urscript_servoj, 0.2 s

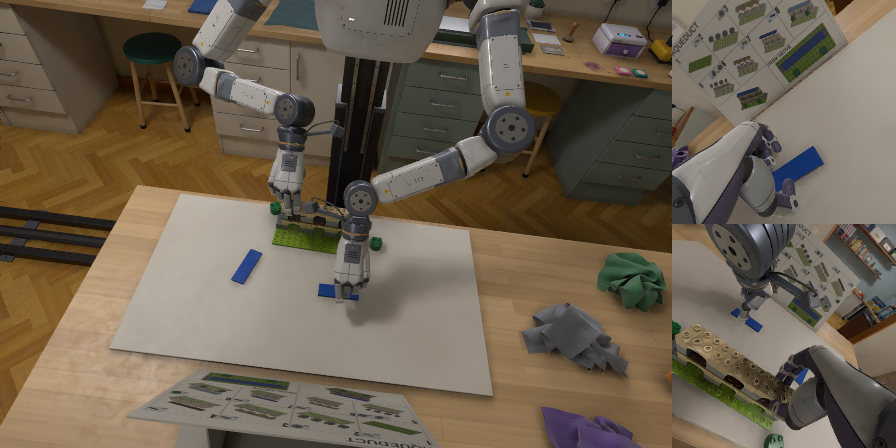R joints 7 40 -50 128 -2 -79 62, 390 -141 105, 1 2 -100, 100 -1 1, 26, tips 16 25 124, 24 66 125, 7 66 125, -10 43 56, -20 38 54. L joints 58 13 -99 77 21 -63 90, 565 -6 37, 0 0 -100, -100 -1 0, 26, tips 16 -18 106, 16 -75 108, 6 -43 75, -10 -40 66, -21 -39 60. Torso joints 856. Base. Camera 1040 -44 851, -63 1 -78, -9 99 9
servoj([0.1197, 0.6913, -0.8732, 2.2342, -0.0389, -1.3800, 1.0838]) # right
rq_move(187) # right
set_thumb([0.016, 0.025, 0.124]) # right
set_index([0.024, 0.066, 0.125]) # right
set_middle([0.007, 0.066, 0.125]) # right
set_ring([-0.010, 0.043, 0.056]) # right
set_little([-0.020, 0.038, 0.054]) # right
servoj([1.0130, 0.2304, -1.7288, 1.3492, 0.3699, -1.0980, 1.5701]) # left
rq_move(185) # left
set_thumb([0.016, -0.018, 0.106]) # left
set_index([0.016, -0.075, 0.108]) # left
set_middle([0.006, -0.043, 0.075]) # left
set_ring([-0.010, -0.040, 0.066]) # left
set_little([-0.021, -0.039, 0.060]) # left
set_torso([0.856])
set_base([0.000, 0.000, 0.0000])

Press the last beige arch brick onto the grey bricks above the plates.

servoj([0.1142, 0.6896, -0.8761, 2.2178, -0.0462, -1.3627, 1.0864]) # right
rq_move(227) # right
set_thumb([0.018, 0.054, 0.114]) # right
set_index([0.022, 0.052, 0.120]) # right
set_middle([0.006, 0.051, 0.119]) # right
set_ring([-0.010, 0.043, 0.055]) # right
set_little([-0.019, 0.038, 0.054]) # right
servoj([1.0131, 0.2292, -1.7285, 1.3457, 0.3716, -1.0960, 1.5682]) # left
rq_move(186) # left
set_index([0.016, -0.076, 0.108]) # left
set_base([0.000, 0.000, 0.0002])
